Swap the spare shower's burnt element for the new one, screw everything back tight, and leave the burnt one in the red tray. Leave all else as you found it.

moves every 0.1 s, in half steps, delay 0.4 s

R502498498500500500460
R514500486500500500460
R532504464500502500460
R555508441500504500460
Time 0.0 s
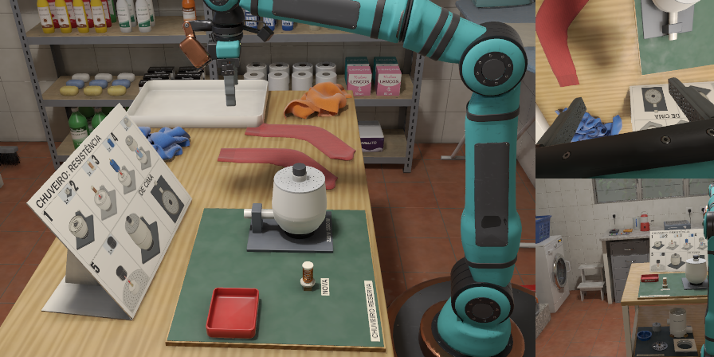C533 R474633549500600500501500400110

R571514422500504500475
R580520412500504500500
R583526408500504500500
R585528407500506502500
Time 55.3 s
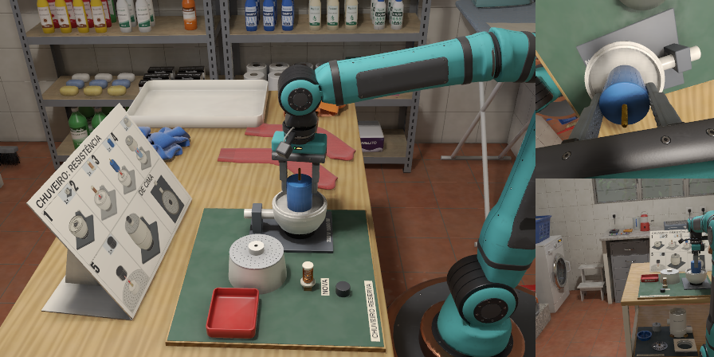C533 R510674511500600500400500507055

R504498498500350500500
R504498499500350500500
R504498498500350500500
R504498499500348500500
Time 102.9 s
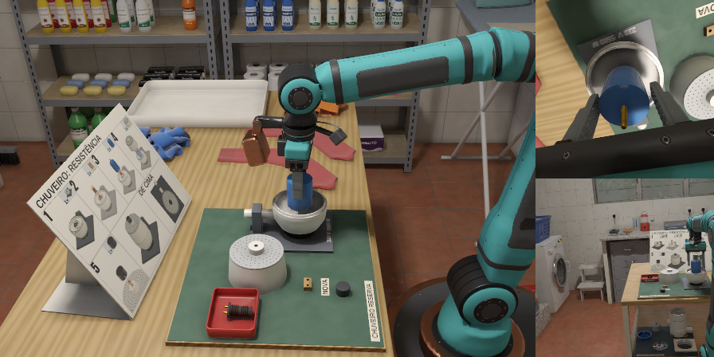C533 R510673510500600500494500400065

R500498500500350500500
R502498499500350500500
R502498499500350500500
R502498499500350500500
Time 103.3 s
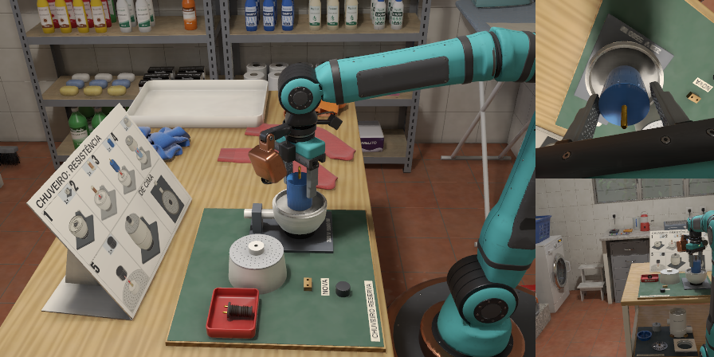C533 R510674510500600500570500429065

R502498500500350500500
R502498500500350500500
R502498501500350500500
R502498501500358500500
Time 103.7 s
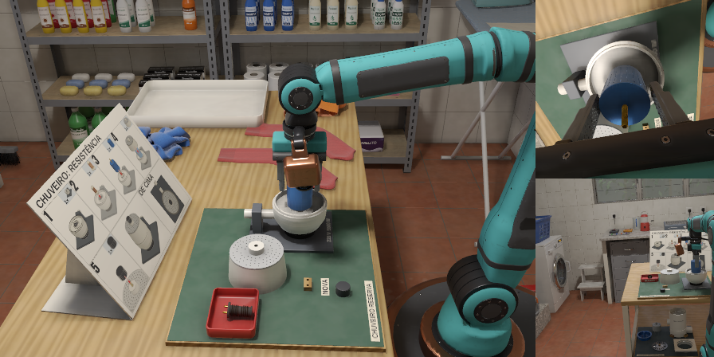C533 R510674510500600500600500505065

R503498500501396499500
hold
R502498499502478499500
R502498499500494500460
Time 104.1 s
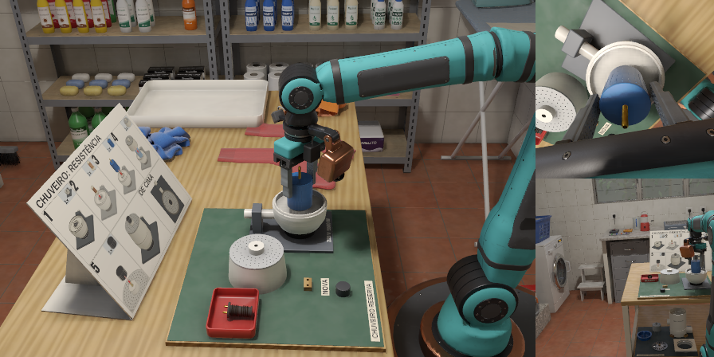C533 R510674510499600500563501577065

R502498499500498500460
R502498499500500500460
R502498499500500500490
R502498499500504500490
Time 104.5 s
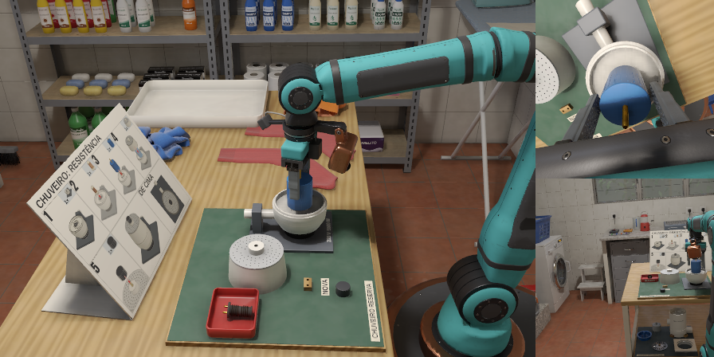C533 R510674510500600500532500595064

R502498499500518500490
R502500499500538500500
R502500499500574500500
R502500499500610500500
R502500499500634500500
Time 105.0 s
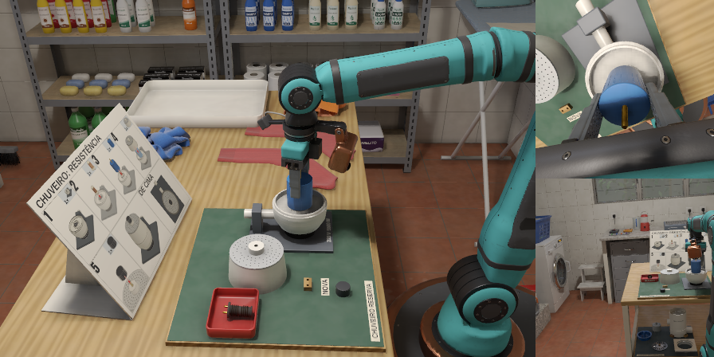C533 R510674510500600500533500594055

R502500499500646500500
R501500498500648500500
R501500498500650500500
R503498499500650500500
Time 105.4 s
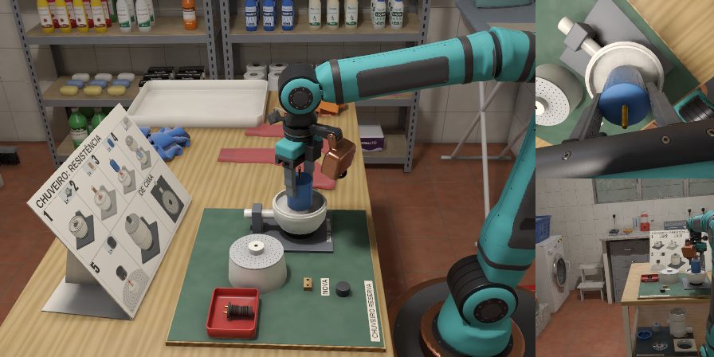C533 R510674510500600500569500573055

R502498500500650500500
R502498500500650500500
R502498499500650500500
R502498499500650500500
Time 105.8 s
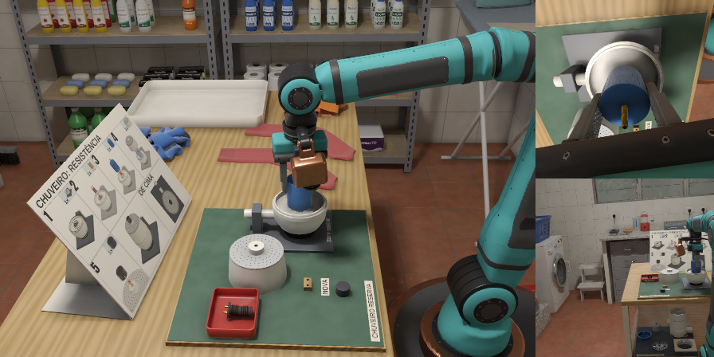C533 R510674510500600500600500499055

R501498499500650500500
R503498500500650500500
R503498499500650500500
R502498498500650500500
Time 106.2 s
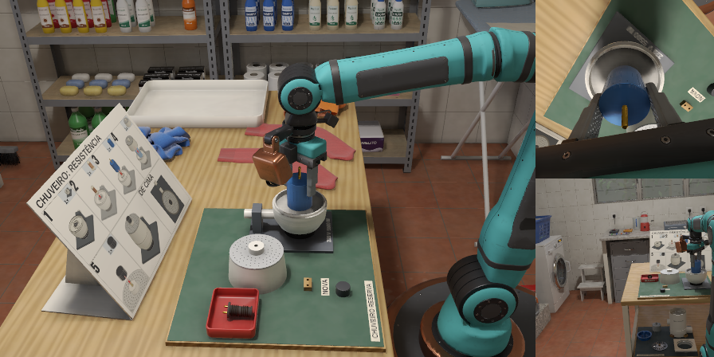C533 R510674510500600500566500425055

R502498500500650500500
R502496500500650500500
R502496499500650500500
R502496499500650500500
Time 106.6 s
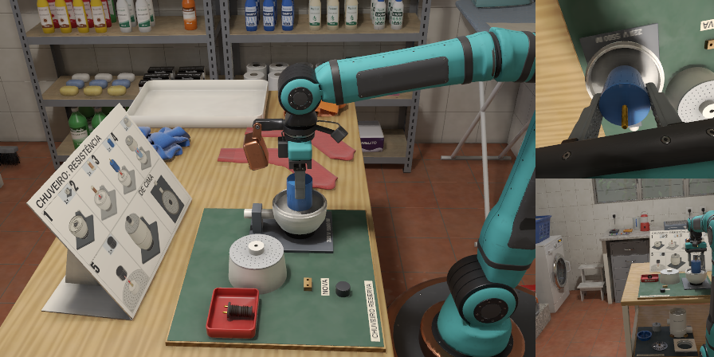C533 R510674510500600500489500401055

R501496499500650500500
R501496498500650500500
R503496499500652500500
R502496498500652500500
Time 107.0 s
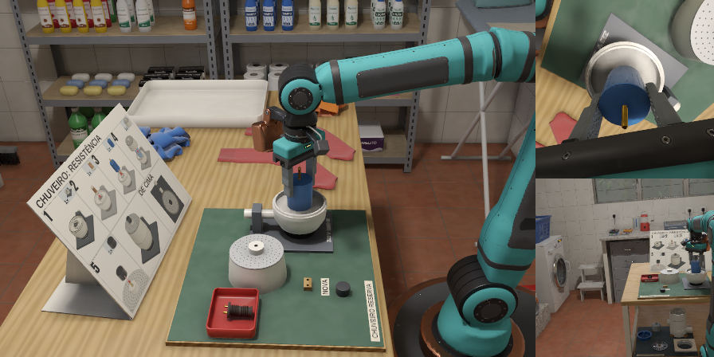C533 R510674510500600500419500442055

R502496498500644500500
R502496499500604500500
hold
hold
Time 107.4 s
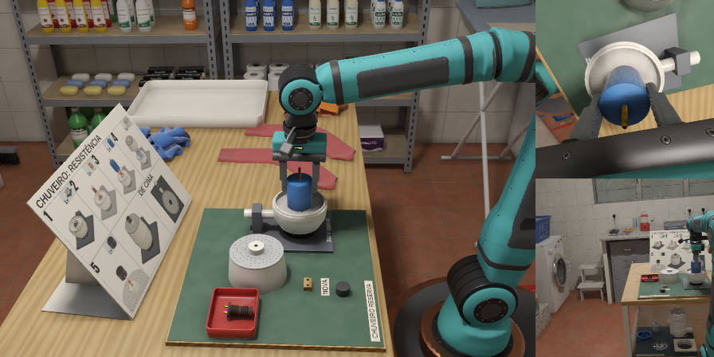C533 R510674510500600500402500522055

hold
R501494499500502500500
hold
hold
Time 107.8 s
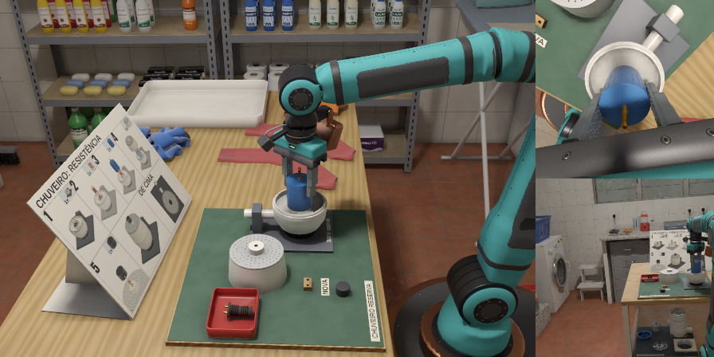C533 R510674510500600500428500570055

hold
R501494499500500500510
hold
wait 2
R503500500500490500500
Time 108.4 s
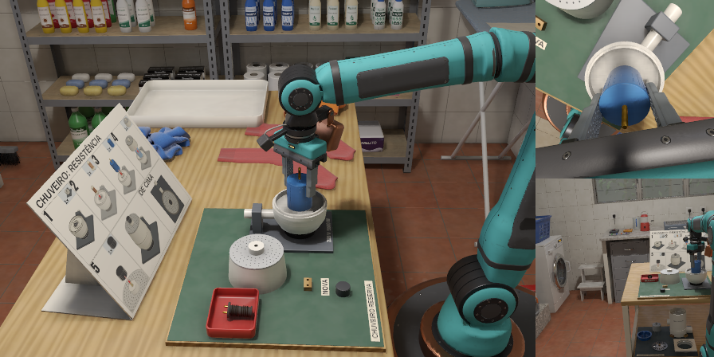C533 R510674510500600500429500571055

R503500500500476500500
R503502500500444500500
R500500500500406500500
R500500500500376500500
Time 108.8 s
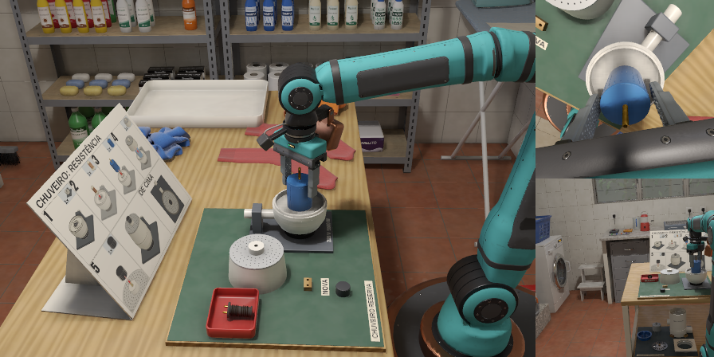C533 R510674510500600500429500571065

R502498499500358500500
R503498501500352500500
R502498500500350500500
R502498500500350502500
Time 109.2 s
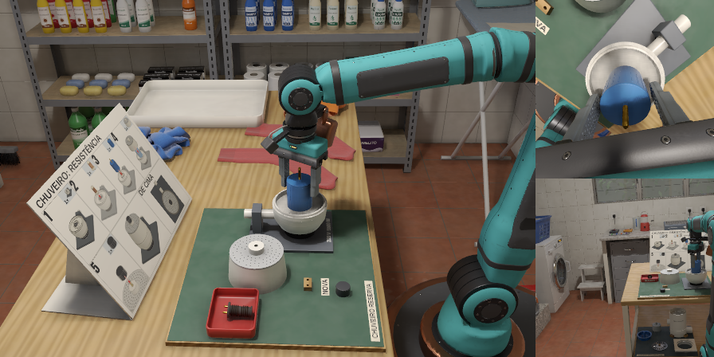C533 R510674510500600500414500551065

R502498501499350502500
R503498499499350502500
R503498500500350500500
R503498500500350500500
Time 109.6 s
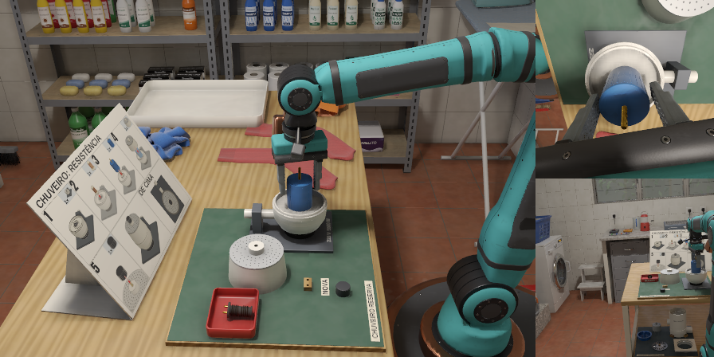C533 R510674510500600500403501474065

R503498501500350500500
R502498501500350500500
R502498500500350500500
R502498500500350500500
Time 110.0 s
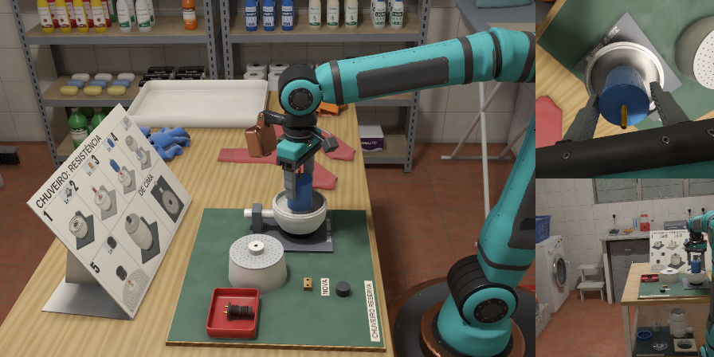C533 R510674510500600500455500411065

R502498501500350500500
R502498501500350500500
R501498501500350500500
R502498499500350500500
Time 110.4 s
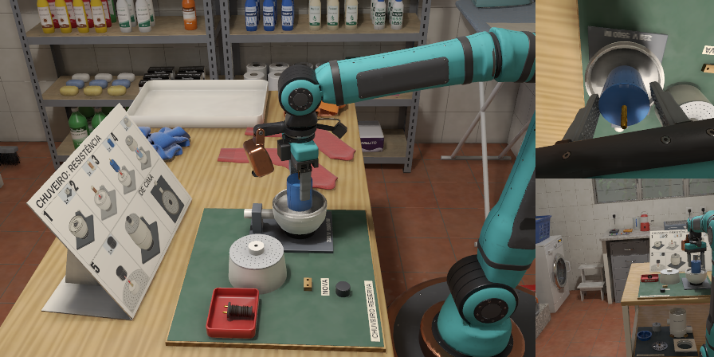C533 R510674510500600500536500407065

R502498499499350498500
R502498500500350498500
R502498500500350500500
R502498501500350500500
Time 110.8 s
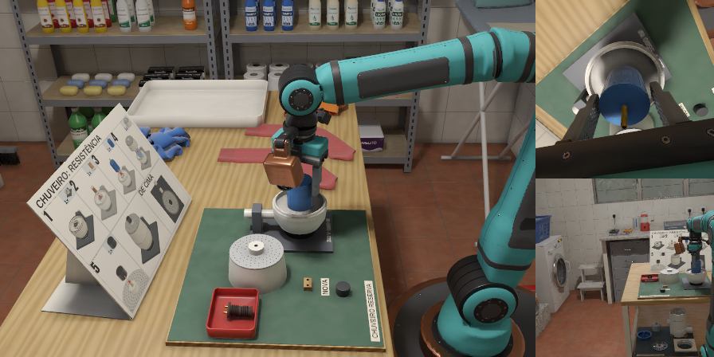C533 R510674510500600500593500464065

R503498499500350500500
R500498500500376500500
R500498500500420500500
hold
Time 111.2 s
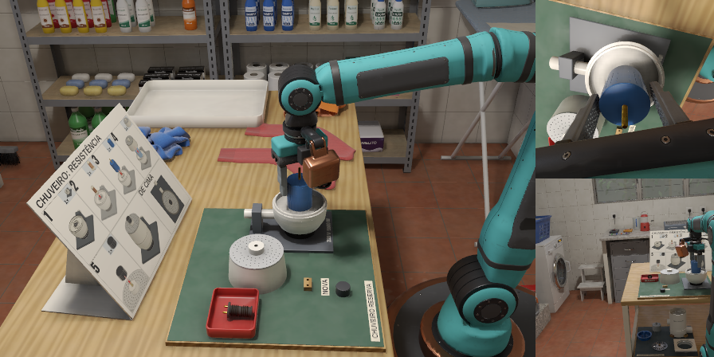C533 R510674510500600500589500546065

hold
R502498499502498499460
R502498499500500500460
R502498499500500500460
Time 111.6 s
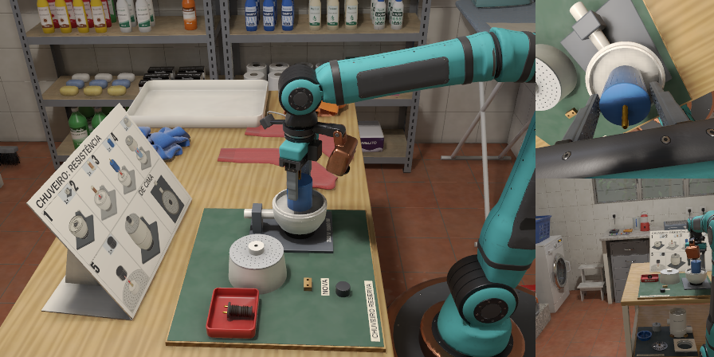C533 R510674510500600500537500593065

hold
hold
hold
R502498499500500500460
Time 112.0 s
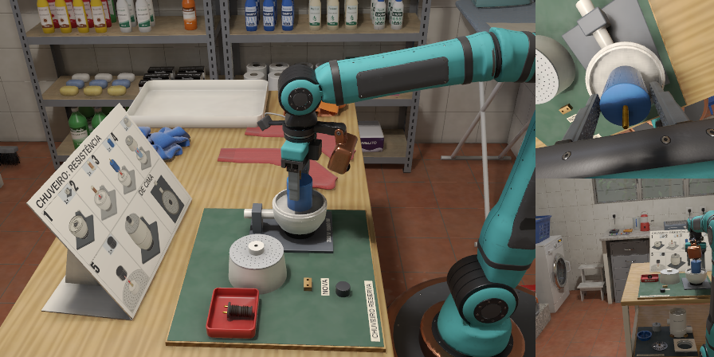C533 R510674510500600500532500595065

R502498499500500500490
R502498499500510500490
R502500499500524500490
R502500499500554500500
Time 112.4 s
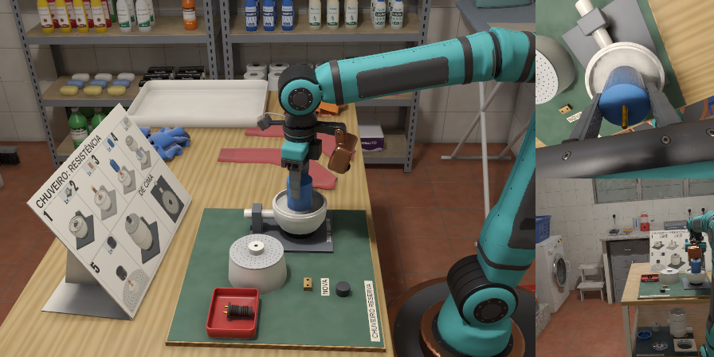C533 R510674510500600500532500595055

R502500499500590500500
R502500499500620500500
R502500499500636500500
R501500499500640500500
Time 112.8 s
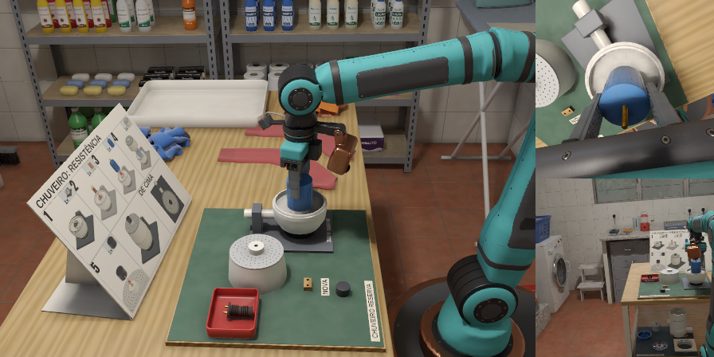C533 R510674510500600500539500592055

R501500498500642500500
R503500499500642500500
R502500499500644500500
R502500498500644500500
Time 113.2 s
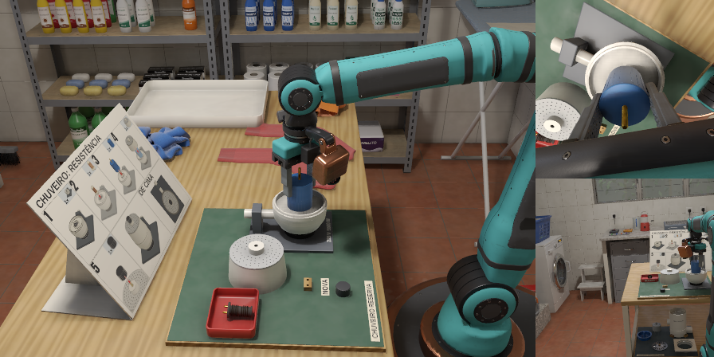C533 R510674510500600500586500551055

R502500498500644500500
R502498499500644500500
R502498499500642500500
R501498499500642500500
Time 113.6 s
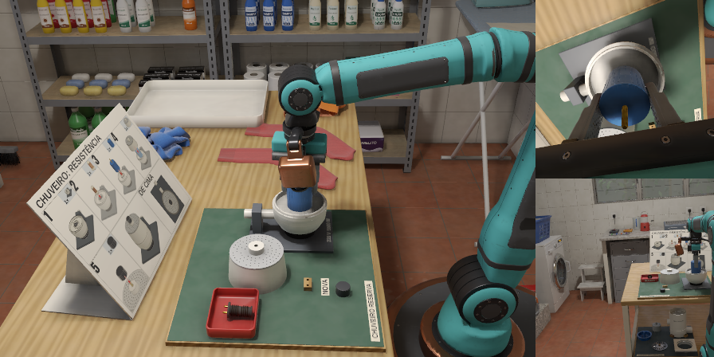C533 R510674510500600500597500474055

R501498498500642500500
R501498498500644500500
R500498498500644500500
R502498498500644500500
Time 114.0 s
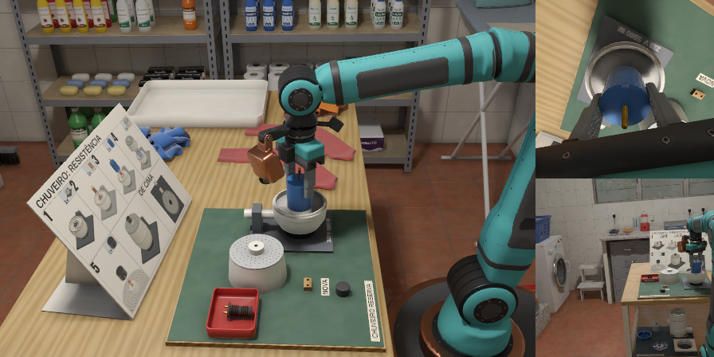C533 R510674510500600500549500413055

R502498500500644500500
R502498499500644500500
R502498499500642500500
R501496499500642500500
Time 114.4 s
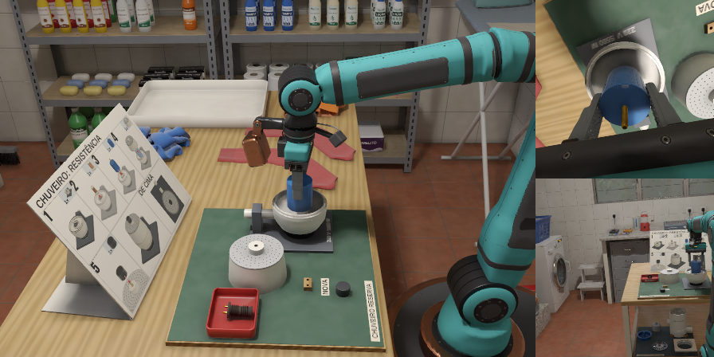C533 R510674510500600500472500404055

R501496498500642500500
R502496501500644500500
R502496500500644500500
R502496500500636500500
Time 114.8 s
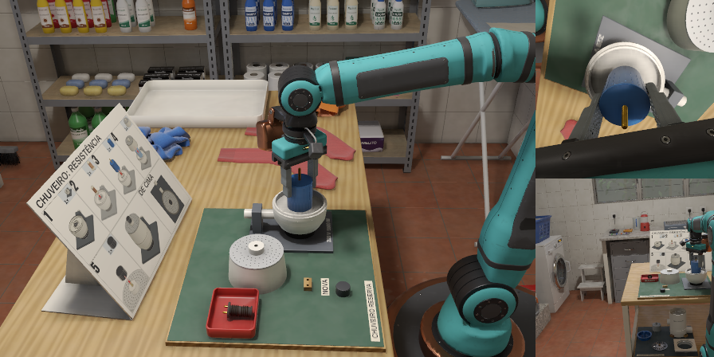C533 R510675510500600500411500453055

R502496500500624500500
R502496499500602500500
R502498499500580500500
R501498499500560500500
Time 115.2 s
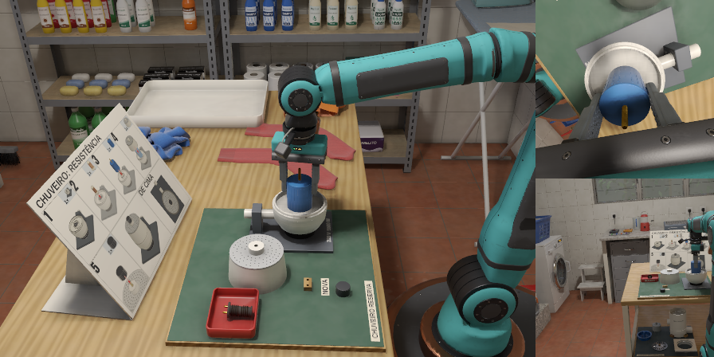C533 R510675510500600500405500531055

R503498500500544500500
R503498500500530500500
R503498499500518500500
hold
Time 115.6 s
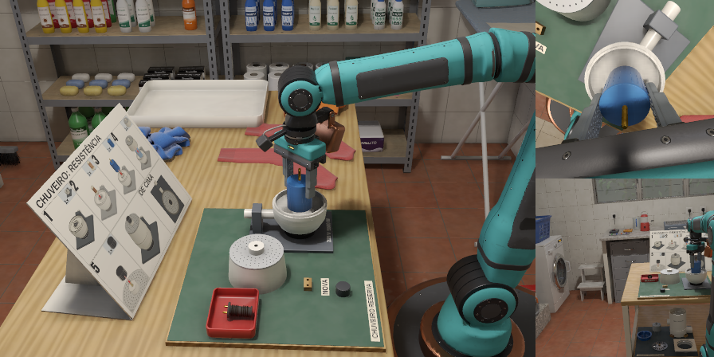C533 R510675510500600500436500576055

hold
hold
R503498499500506500519
hold
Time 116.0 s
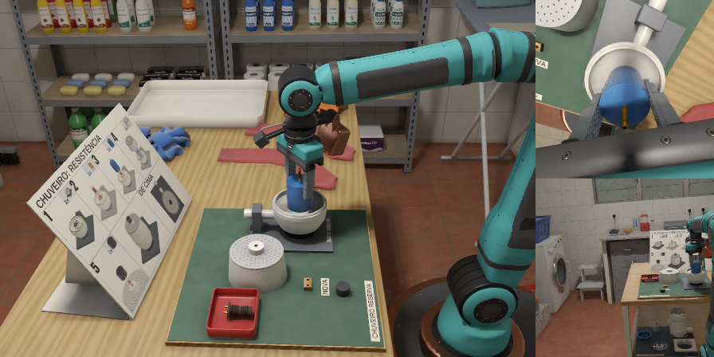C533 R510675510500600500447500585055

hold
hold
hold
hold
R502468501
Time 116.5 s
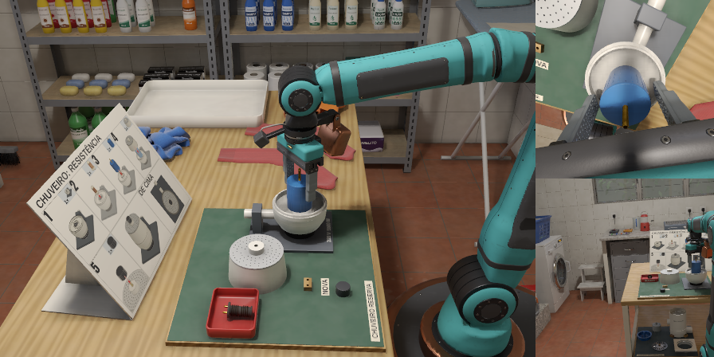C533 R510675510500600500449500586074

R500438500500498500500
R501408498500490500500
R499400495500474500474
R488418481500434500500
R475444462500396500500
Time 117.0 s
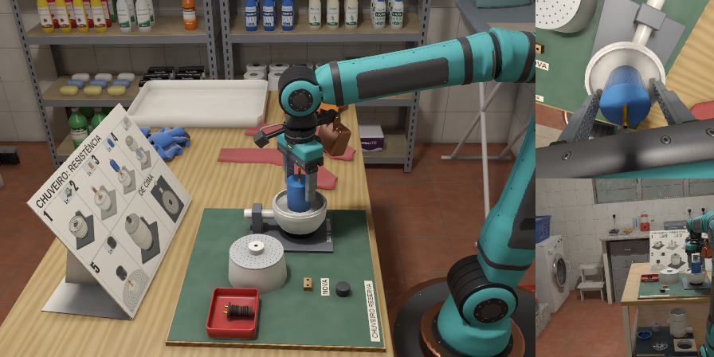C533 R510674510500600500450500586074

R457472434500366500500
R443492414500354500500
R436506399500350500500
R433518395498350501500
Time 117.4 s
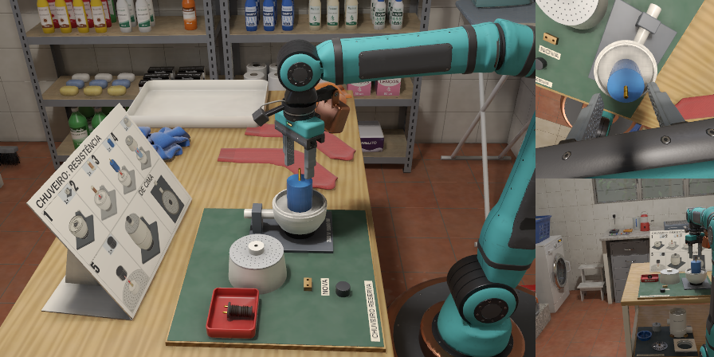C533 R510660509500600500439500579049

R434532397498350500500
R436548402498348502500
R445568414498348501500
R456586429499350502500
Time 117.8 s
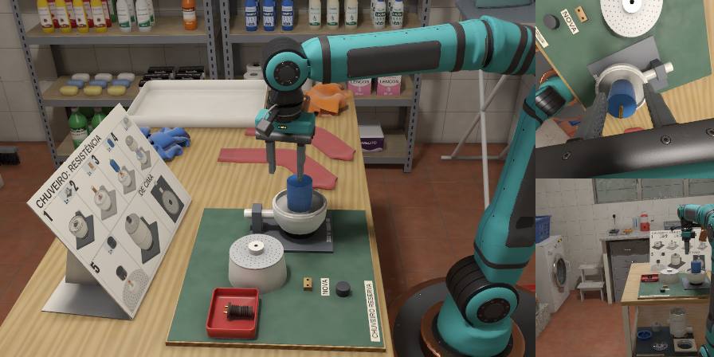C533 R502657498501600501401500515048

R470590452499358502500
R482582471498370501500
R494556487498408501500
R499530496
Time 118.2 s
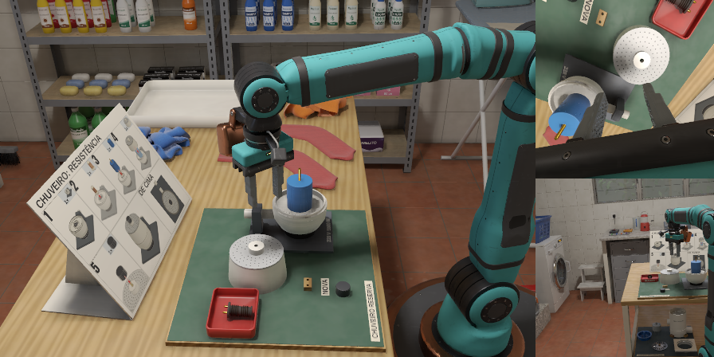C533 R491664482501600501423501436048

R502510500
hold
hold
hold
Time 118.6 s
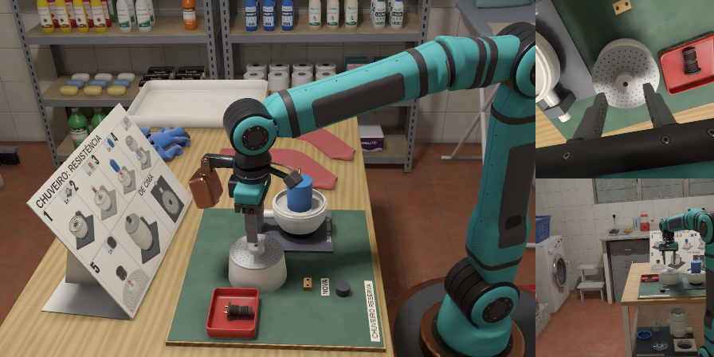C533 R487677475500600501486501401048

R502514502
R502530502
R502544502
R502542500
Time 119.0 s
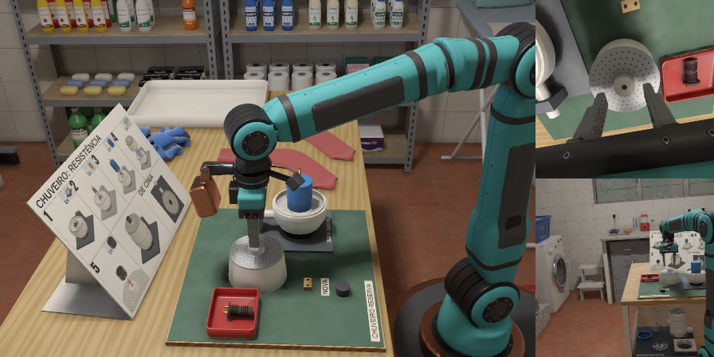C533 R487679475500600500494500400048

R502530500
hold
hold
R502500502500500500460
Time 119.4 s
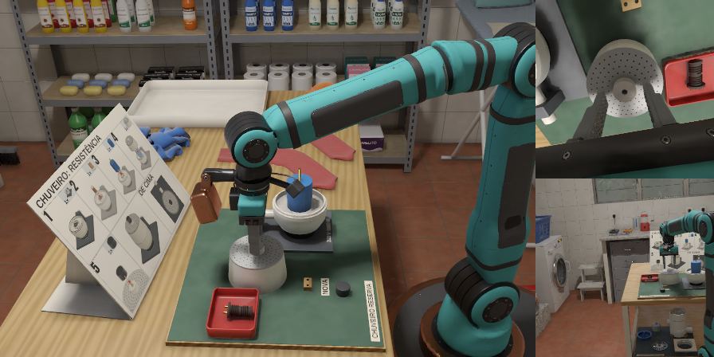C533 R487683475500600500494500400048

R502498502500500500460
R500498502500500500460
hold
hold
